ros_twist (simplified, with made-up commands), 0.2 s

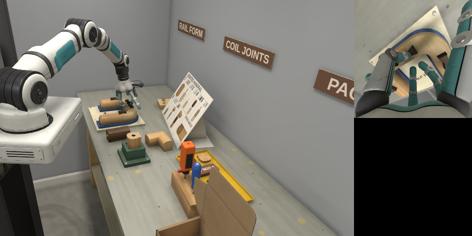R 271 686 876, 12 4 -99, -91 -39 -13, 28, tips 0 -22 147, 113 -37 129, 13 17 146, -13 18 147, -108 -36 134. Base. Camera 462 -739 1520, 6 89 -45, 100 -3 7

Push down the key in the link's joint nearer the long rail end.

twist: {linear: {x: 0.000, y: 0.000, z: 0.000}, angular: {x: 0.00, y: 0.00, z: 0.00}}
gripper: {position: 0.028}
thumb: {thumb_x: 0.000, thumb_y: 0.000, thumb_z: 0.000}
index: {index_x: 0.000, index_y: 0.000, index_z: 0.000}
middle: {middle_x: 0.000, middle_y: 0.000, middle_z: 0.000}
ring: {ring_x: 0.000, ring_y: 0.000, ring_z: 0.000}
little: {little_x: -0.007, little_y: 0.000, little_z: -0.007}
cmd_vel: {linear: {x: 0.000, y: 0.000}, angular: {z: 0.00}}
